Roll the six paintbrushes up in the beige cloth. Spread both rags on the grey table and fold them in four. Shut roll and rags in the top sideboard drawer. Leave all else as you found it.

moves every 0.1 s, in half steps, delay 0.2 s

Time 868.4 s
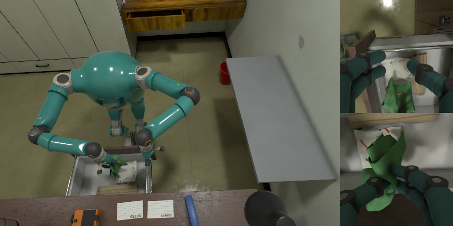C558 R403766331500600499400500496000t500487644i512500645m488501645e330707351 L464742333500600499492499400028t500523645i512478646m488478647e517684387

R518524500 L506500499500494500500
R518524500 L504500502500494500500
R518524500 L504500502500492500500
R516520500 L504500502500494500500
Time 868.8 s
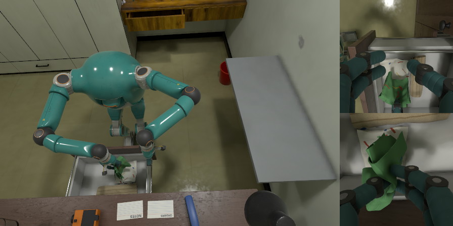C558 R407771331500600499400500496000t500487644i512500645m488501645e335710351 L465742333500600500497500400028t500523645i512478646m488478647e517684388

R508512499
L500500500500498500500
R500500500
hold
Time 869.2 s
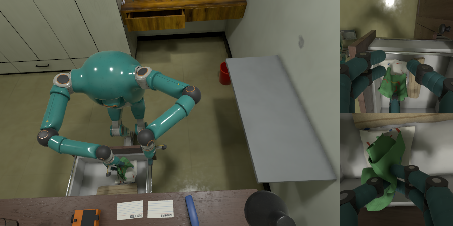C558 R410776331500600499400500496000t500487644i512500645m488501645e338713351 L466742333500600500501500400028t500523645i512478646m488478647e518684388

hold
hold
hold
hold
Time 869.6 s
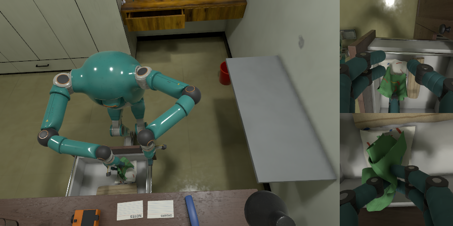C558 R410776331500600499400500496000t500487644i512500645m488501645e338713351 L466742333500600500502500400028t500523645i512478646m488478647e518684388

hold
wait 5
R500506500
R500510500
R500514500502500502500
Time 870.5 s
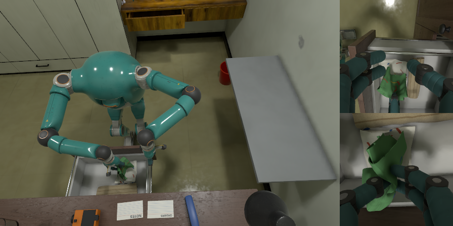C558 R410776331500600499400500496000t500487644i512500645m488501645e338713351 L466742333500600500502500400028t500523645i512478646m488478647e518684388

R498514500
R496512500
R496512498
R494512499
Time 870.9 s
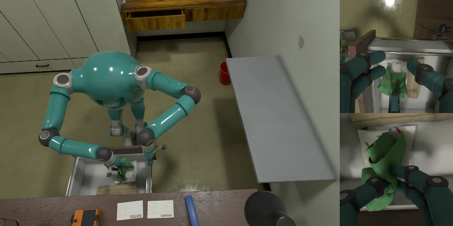C558 R410778331499600500400499496000t500487644i512500645m488501645e339714351 L466742333500600500502500400028t500523645i512478646m488478647e518684388

R494512501
R492510499
R490510499
R488510499
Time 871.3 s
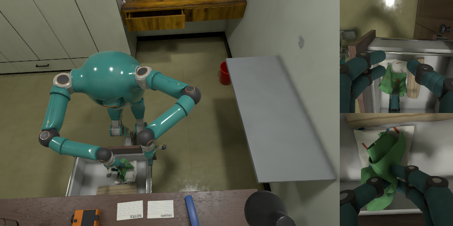C558 R409781331499600500400499496000t500487644i512500645m488501645e338715351 L466742333500600500502500400028t500523645i512478646m488478647e518684388

R488510501
R486508501
R486508499
R486508499500500498500
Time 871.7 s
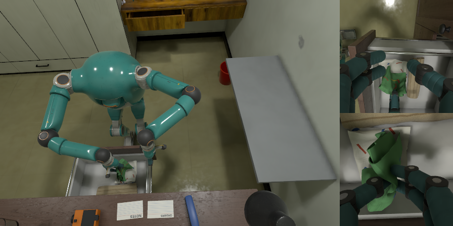C558 R406783330500600500400500496000t500487644i512500645m488501645e335716352 L466742333500600500502500400028t500523645i512478646m488478647e518684388

R484508500
R484506500
R484508500
R484508500
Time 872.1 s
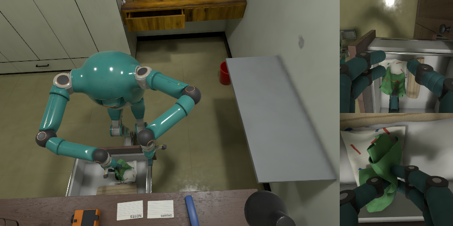C558 R403785330500600500400500496000t500487644i512500645m488501645e332717352 L466742333500600500502500400028t500523645i512478646m488478647e518684388

R484508500
R484508500500500498500
R484508500
R484506500502500498500
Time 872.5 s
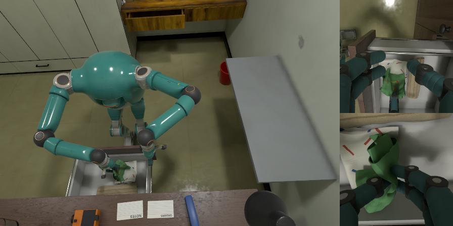C558 R399786330500600500400500496000t500487644i512500645m488501645e328718353 L466742333500600500502500400028t500523645i512478646m488478647e518684388

R484508500
R484510500500500498500
R486510499500500496500
R484510500500502496500
